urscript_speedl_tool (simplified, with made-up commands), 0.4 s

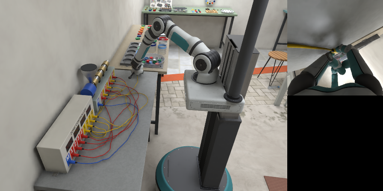R -48 859 1636, 2 70 72, 1 -72 70, 38, tips 0 28 100, 12 -1 145, 15 20 106, -17 21 107, -11 0 144. Base. Camera 872, 0 56 83, 100 0 0

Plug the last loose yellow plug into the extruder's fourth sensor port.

speedl(in_tool([0.000, 0.000, 0.001, 0.00, 0.00, 0.00]), a=5)
rq_move(194)
set_thumb([0.000, 0.000, 0.000])
set_index([0.003, -0.002, 0.000])
set_middle([0.000, 0.000, 0.000])
set_ring([0.000, 0.000, 0.000])
set_little([-0.002, -0.008, 0.005])
set_base([0.000, 0.000, 0.000])
